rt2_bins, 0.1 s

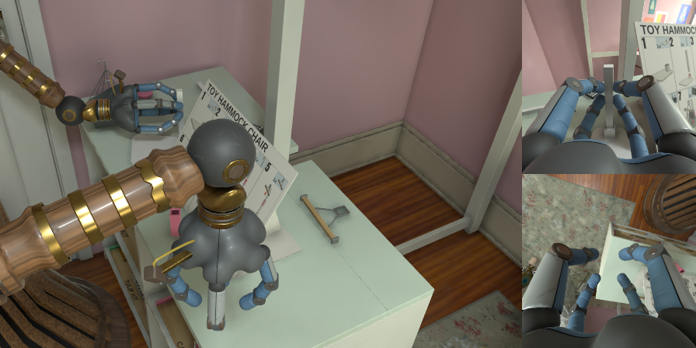R 600 -381 331, 0 0 -100, 0 100 0, 57, tips 0 -39 179, 38 0 178, 0 38 178, -38 0 178. L 414 393 146, 99 17 0, 12 -70 70, 22, tips 0 21 177, 20 -2 177, 1 -21 176, -20 1 177. Base. Camera 645 -913 1038, 1 76 -65, 100 3 5

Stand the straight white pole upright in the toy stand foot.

0 128 128 128 128 128 128 181 128 128 128 128 128 128 128 128 128 128 128 128 128 128 127 128 128 128 246 128 128 128 128 128 128 128 128 128 128 128 128 128 128 128
